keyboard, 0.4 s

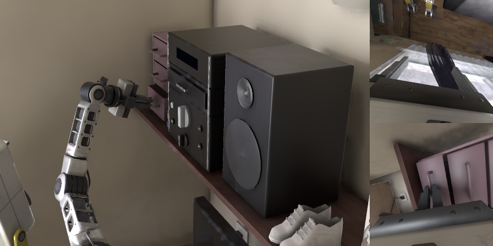R -122 585 1600, 73 36 58, 34 -93 14, 7. L -764 628 1221, 0 100 0, -92 0 -39, 110. Camera 1208, 0 38 93, 100 0 0

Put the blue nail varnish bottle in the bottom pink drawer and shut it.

R> a28 s12 x7
